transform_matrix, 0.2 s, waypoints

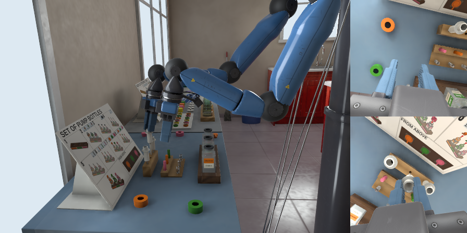R 651 31 181, 19 16 -97, 70 -71 2, 19. L 553 216 210, 21 0 -98, 0 -100 0, 40. Base. Camera 416 1052 499, 12 -96 -26, -99 -11 -5
right matrix: 0.685 0.704 0.187 0.651 0.687 -0.710 0.157 0.031 0.243 0.021 -0.970 0.181; gripper: 0.019
left matrix: 0.978 0.001 0.209 0.553 0.002 -1.000 -0.003 0.216 0.209 0.003 -0.978 0.210; gripper: 0.040
base: 0.000 0.000 0.000

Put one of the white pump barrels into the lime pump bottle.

right matrix: 0.703 0.685 0.191 0.628 0.668 -0.728 0.152 0.028 0.243 0.021 -0.970 0.207; gripper: 0.009
left matrix: 0.978 0.001 0.209 0.553 0.002 -1.000 -0.002 0.216 0.209 0.003 -0.978 0.210
